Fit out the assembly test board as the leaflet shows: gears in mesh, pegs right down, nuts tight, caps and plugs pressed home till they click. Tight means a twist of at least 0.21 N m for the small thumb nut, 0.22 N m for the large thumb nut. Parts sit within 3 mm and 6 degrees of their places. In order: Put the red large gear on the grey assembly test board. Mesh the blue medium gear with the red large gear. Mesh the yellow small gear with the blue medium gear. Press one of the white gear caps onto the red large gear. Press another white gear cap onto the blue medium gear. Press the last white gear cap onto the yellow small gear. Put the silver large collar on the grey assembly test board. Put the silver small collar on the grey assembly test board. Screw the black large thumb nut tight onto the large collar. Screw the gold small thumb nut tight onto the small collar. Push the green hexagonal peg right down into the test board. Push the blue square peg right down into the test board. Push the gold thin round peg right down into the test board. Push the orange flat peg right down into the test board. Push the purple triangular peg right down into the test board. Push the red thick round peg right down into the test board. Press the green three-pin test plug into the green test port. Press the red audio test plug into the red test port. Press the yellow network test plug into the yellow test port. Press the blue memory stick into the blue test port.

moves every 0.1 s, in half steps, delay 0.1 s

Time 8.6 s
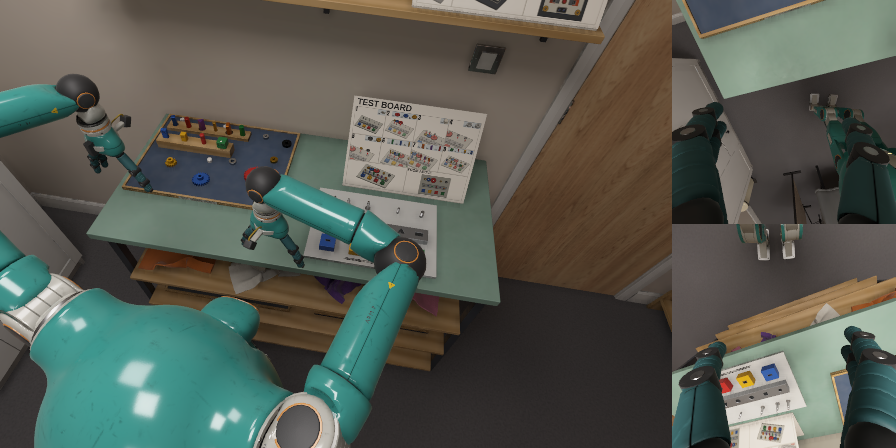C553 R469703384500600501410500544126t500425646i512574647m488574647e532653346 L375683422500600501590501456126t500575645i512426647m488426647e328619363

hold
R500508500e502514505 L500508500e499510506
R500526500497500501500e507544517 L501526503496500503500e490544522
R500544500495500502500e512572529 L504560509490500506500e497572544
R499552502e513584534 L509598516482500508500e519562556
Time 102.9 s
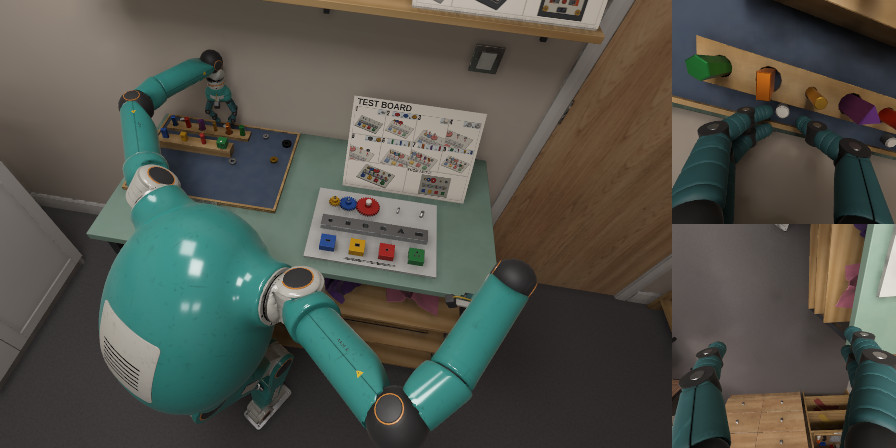C553 R578703334500600500517500598126t500425646i512574647m488574647e526659282 L403743554499600501400499493025t500521645i512480647m488480647e361687492

hold
L500500500
hold
hold
L500512500503498499500
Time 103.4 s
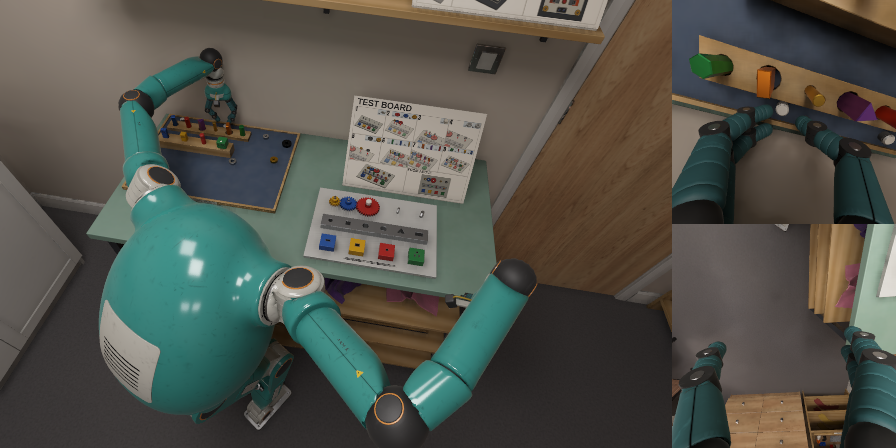C553 R578703334500600500517500598126t500425646i512574647m488574647e526659282 L403742554499600501400499493024t500521645i512480647m488480647e361686492

L500524500
L500528500
L500528500
L500520500
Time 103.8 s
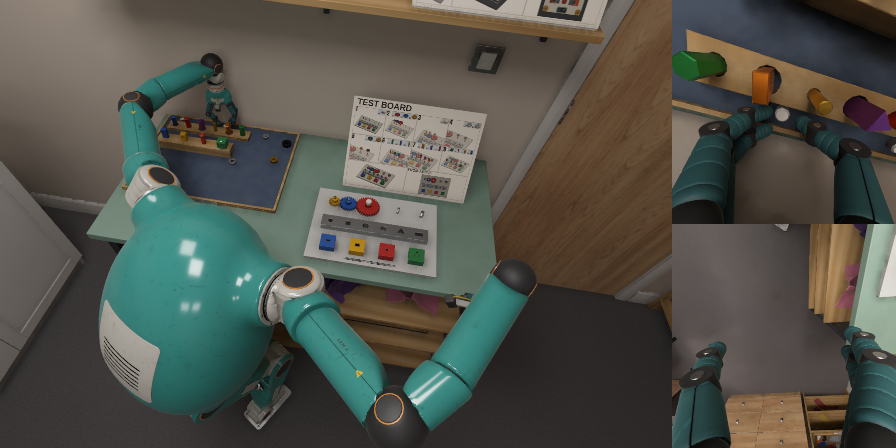C553 R578703334500600500517500598126t500425646i512574647m488574647e526659282 L403747554500600502400500492024t500521645i512480647m488480647e361688491

L500512500
Lm500499500
L500506500
hold
L498506499m500498501
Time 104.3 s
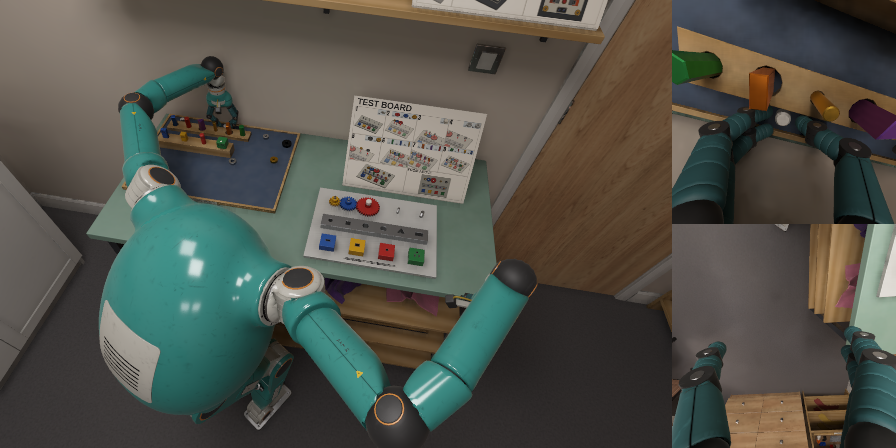C553 R578703334500600500517500598126t500425646i512574647m488574647e526659282 L403749554500600502400500492024t500521645i512480647m488481646e360688491

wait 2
L498504499m500497502
L496502498
hold
L500502500i500499500
hold
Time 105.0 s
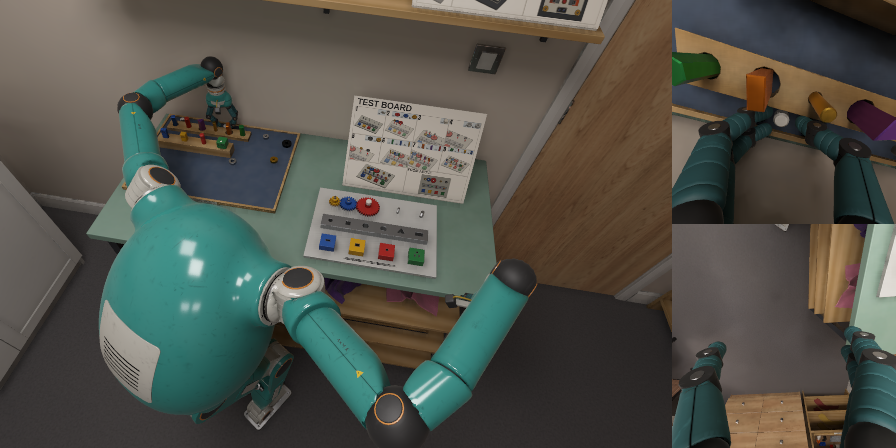C553 R578703334500600500517500598126t500425646i512574647m488574647e526659282 L403749554500600502400500492025t500521645i512480647m488479647e360688491

Lt500501500
Lt500496500i500505499m500505500
Li500506500m500506500
Lt500495500m500507499
Lt500496500i500505500m500507499
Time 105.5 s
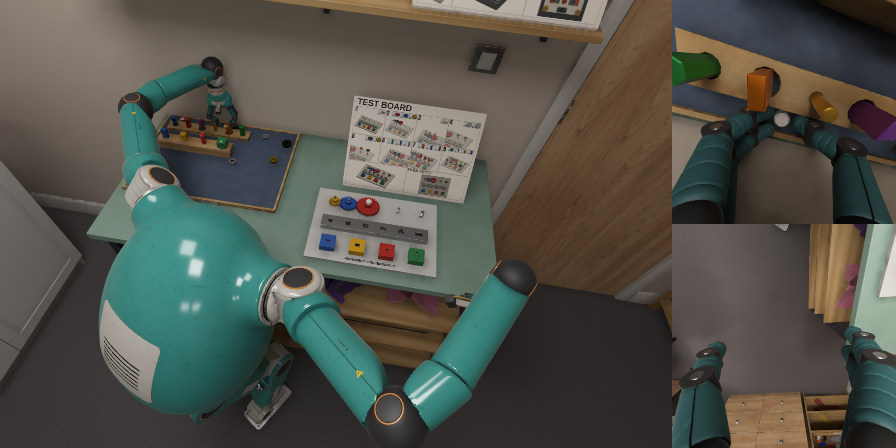C553 R578703334500600500517500598126t500425646i512574647m488574647e526659282 L403749554500600502400500492018t500518645i512483647m488483647e360688491

Lt500496500i500506499m500506499
Lt500496500i500506499m500505500
Lt500495500i500506499m500504500
Lt500499500i500502499m500501500
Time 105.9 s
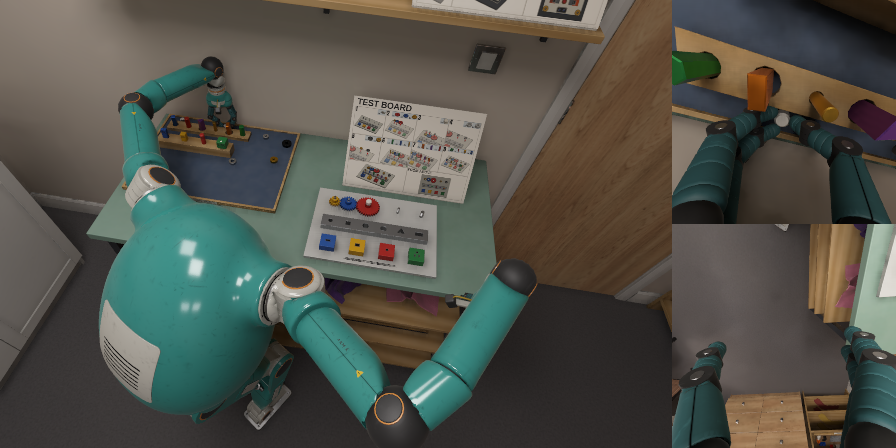C553 R578703334500600500517500598126t500425646i512574647m488574647e526659282 L403749554500600502400500492010t500514646i512486647m488489647e360688491

Lt500495498i500505498m500503498
Lt500490495i500509496m500507496
Lt500487494i500512495m500509496
Lt500489495
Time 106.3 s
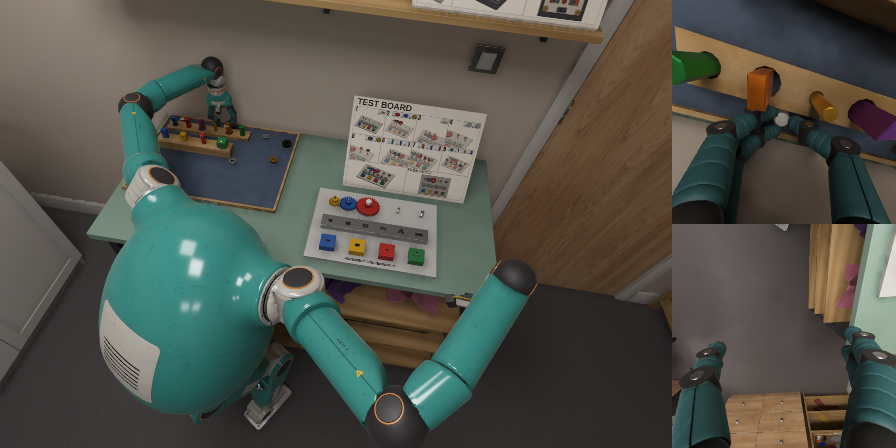C553 R578703334500600500517500598126t500425646i512574647m488574647e526659282 L403749554500600502400500492007t500512645i512486647m488491645e360688491

Lt500493497i500510497m500504499
Lt500492497i500511496
Lt500491496i500512495m500504498
Lt500490496i500513495m500505498
L498496499
L498488499
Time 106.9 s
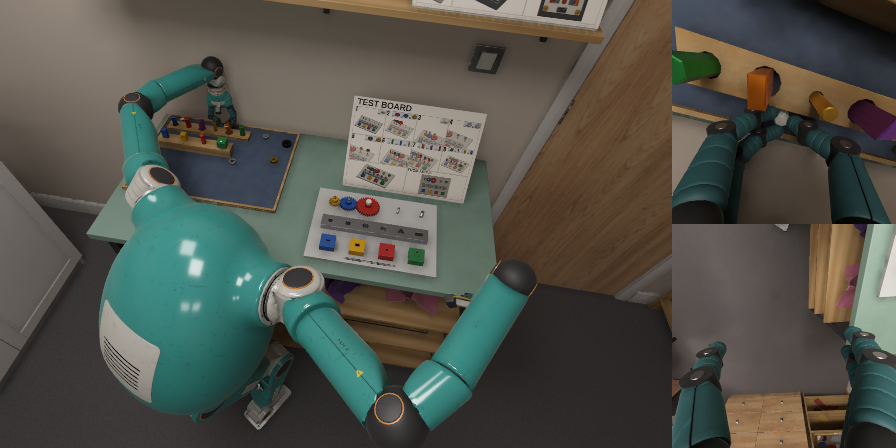C553 R578703334500600500517500598126t500425646i512574647m488574647e526659282 L403749554500600502400500492005t500511645i512486647m488492645e360688491

L501476498i500513495
L507464495500502500500t500495498i500508497
L520446484500504500500t500499500m500502500
L537434470498506499500t500498500i500501500
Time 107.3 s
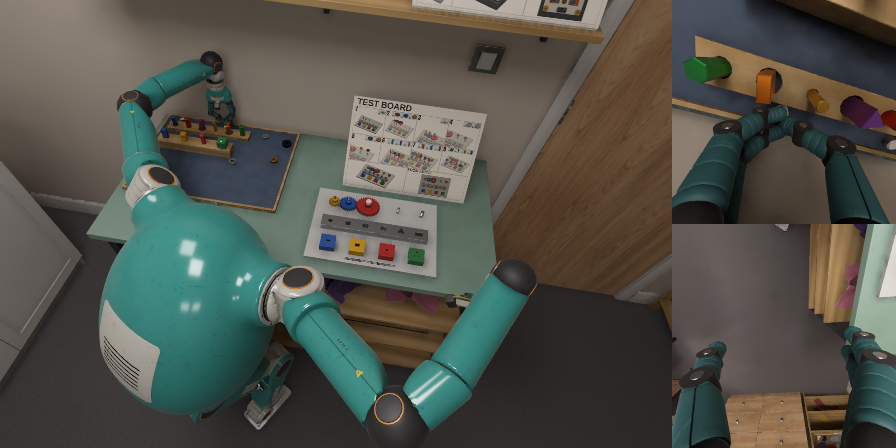C553 R578703334500600500517500598126t500425646i512574647m488574647e526659282 L405740552500600502400500493000t500505642i512495644m488495644e360686491

L564442450498512499500t500503503i500498503m500498503e508476502
L584456434498516499500t500501503i500500503m500500503
L593472425498518499500t500500502m500501501
L590484426498516499500t500498499i500502499m500502499
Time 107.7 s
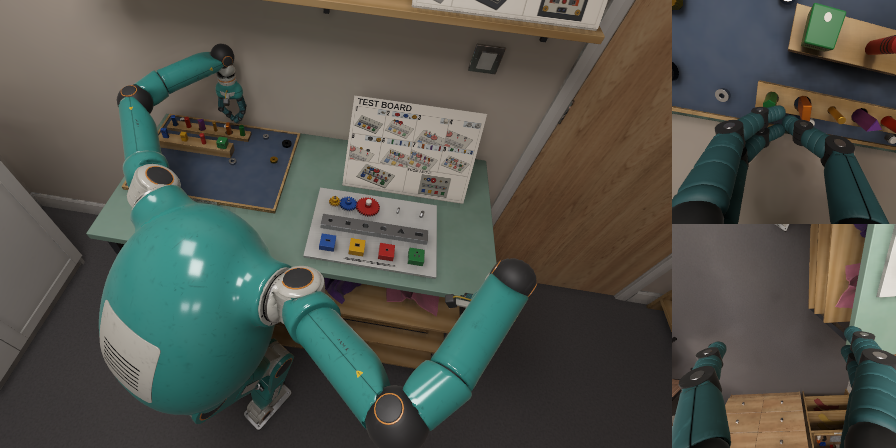C553 R578703334500600500517500598126t500425646i512574647m488574647e526659282 L419731541500600502400500502000t500507645i512494647m488494647e362682492

L559494455499510497500t500492496i500507497m500507497
L518498487t500488494i500510495m500510495
L500500500t500492497i500506498m500507498
Lt500499500i500501500m500501500
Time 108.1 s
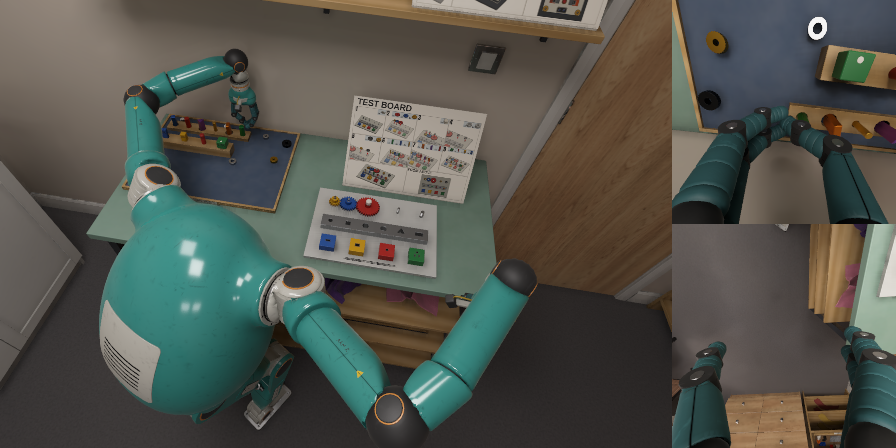C553 R578703334500600500517500598126t500425646i512574647m488574647e526659282 L429729533501600501400501509000t500504644i512497646m488497646e366683493

hold
L495500504t500499500i500500499
L482500515502498501500t500505500i500495500m500496500
L465502531506496501500t500512500i500488500m500488500
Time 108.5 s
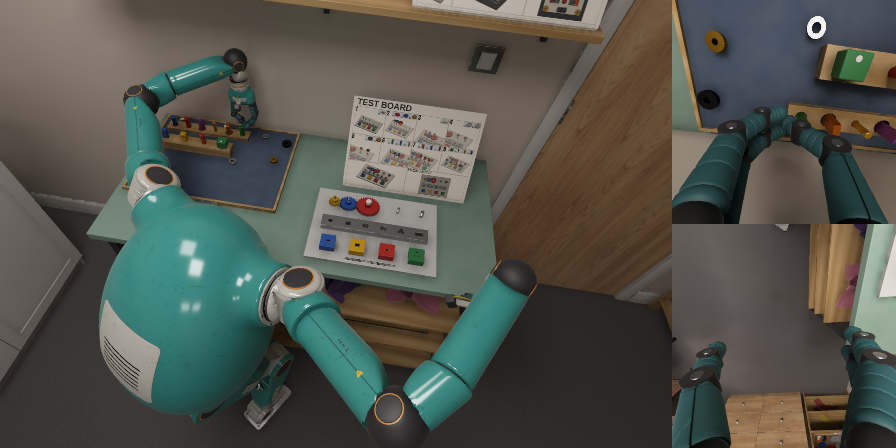C553 R578703334500600500517500598126t500425646i512574647m488574647e526659282 L428729534501600501400501508000t500505645i512495646m488496647e366683493

L445506550509492500500t500516501i500485501m500486500
L431512565512488500500m500487501
L423522570515486501500m500492500
L428532565515488501500i500497500
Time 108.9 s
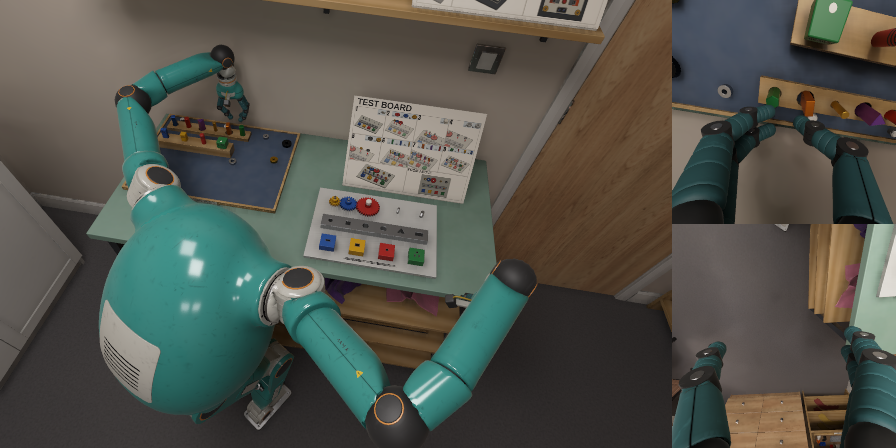C553 R578703334500600500517500598126t500425646i512574647m488574647e526659282 L415731546501600509400501501021t500520646i512481647m488482647e361682491

L446540548512490500500
L469542528507494499500
L486530513504496500500
L495518504
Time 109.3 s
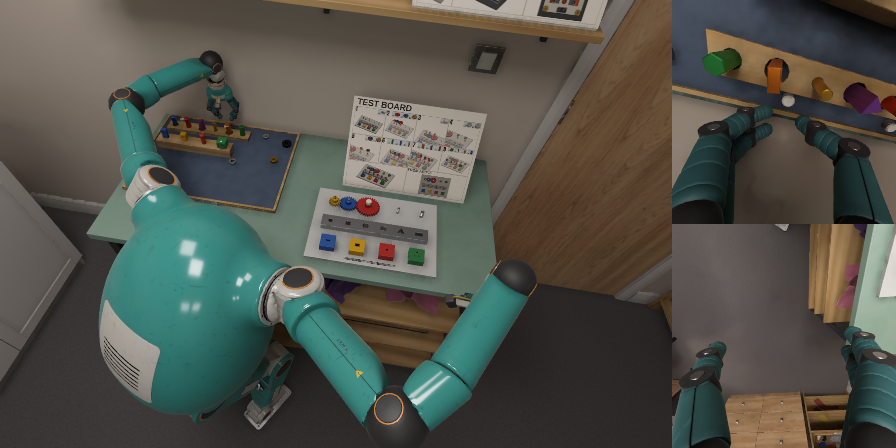C553 R578703334500600500517500598126t500425646i512574647m488574647e526659282 L405740555500599516400501494025t500521646i512479647m488480646e356684489

hold
L500504500
hold
hold
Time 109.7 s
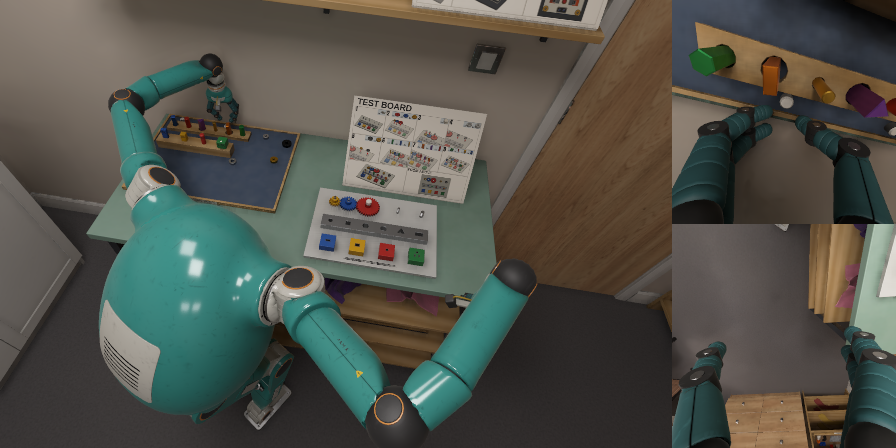C553 R578703334500600500517500598126t500425646i512574647m488574647e526659282 L405742555500599516400501494025t500521646i512479647m488479646e356684489

hold
L498512499501502503500
L496524498
L497528496
L498526499
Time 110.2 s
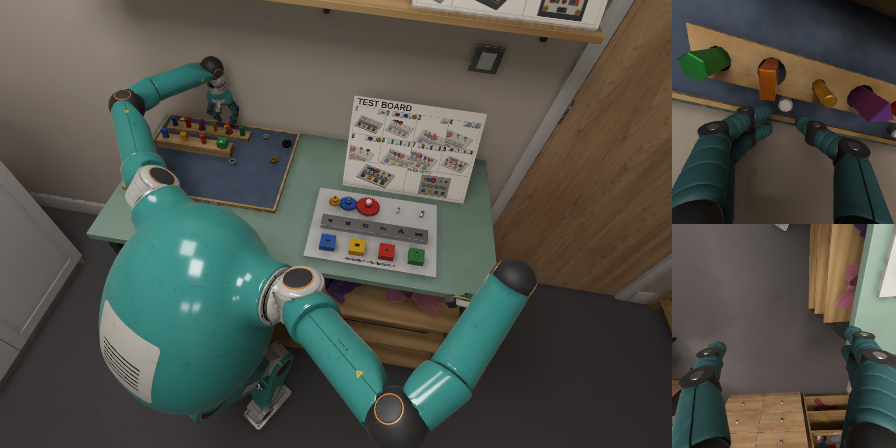C553 R578703334500600500517500598126t500425646i512574647m488574647e526659282 L404744555498599517400499495025t500521646i512479647m488479646e356685489

L500520500
L500512500
L500506500
hold
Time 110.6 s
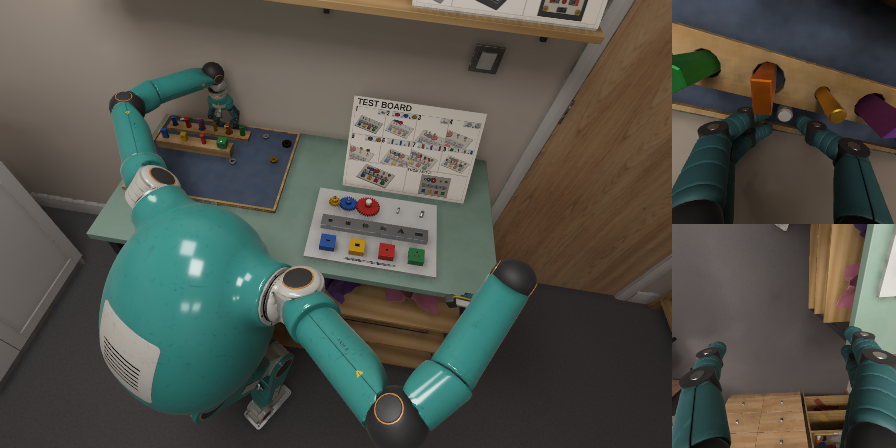C553 R578703334500600500517500598126t500425646i512574647m488574647e526659282 L404748555499599517400499495025t500521646i512479647m488479646e356686489

L500502500
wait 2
Lt500494500i500505500m500504501
hold
Lt500494500i500505500m500505500
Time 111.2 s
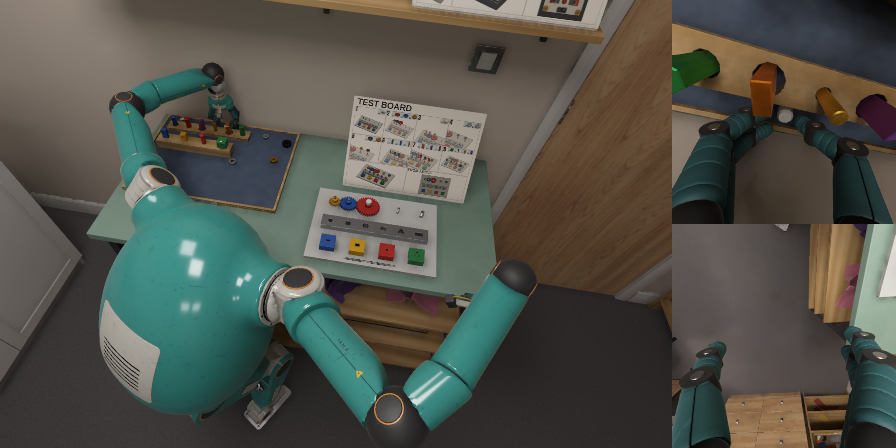C553 R578703334500600500517500598126t500425646i512574647m488574647e526659282 L404749555499599517400500495020t500518646i512481647m488480647e356686489

Lt500499500i500501500m500503500
Lt500495498i500503499m500505498
Lt500491497i500507498m500507498
Lt500489495i500509497m500509497
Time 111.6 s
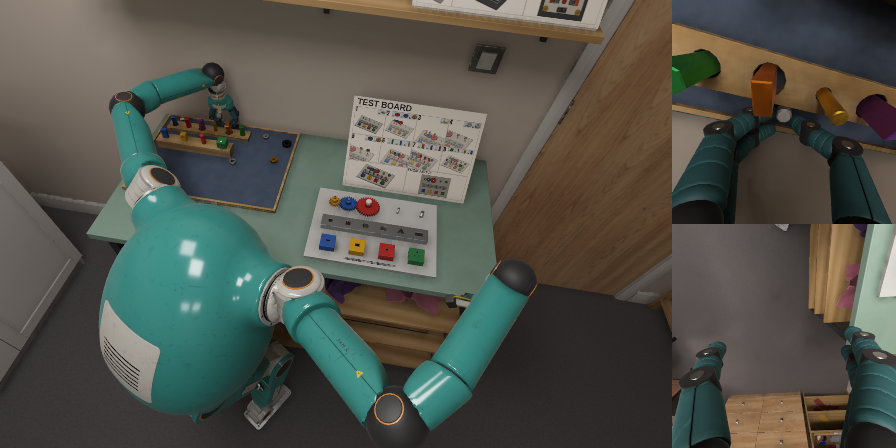C553 R578703334500600500517500598126t500425646i512574647m488574647e526659282 L404749555499599517400499495012t500514645i512484647m488484646e356686489

Lt500491496
L500500500t500493497
L500498500t500495498i500508497m500501500
L502494501t500496499i500508498m500499501
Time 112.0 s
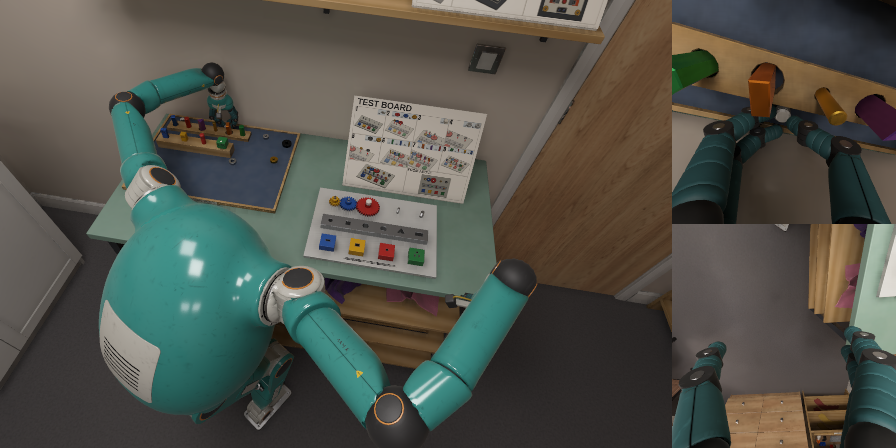C553 R578703334500600500517500598126t500425646i512574647m488574647e526659282 L404749555498599517400499495006t500511644i512484647m488492644e356686489

L501490503i500507498
L501488503t500497499m500498501
L501488503t500498499i500506498
L501488503t500499500i500505499m500497501
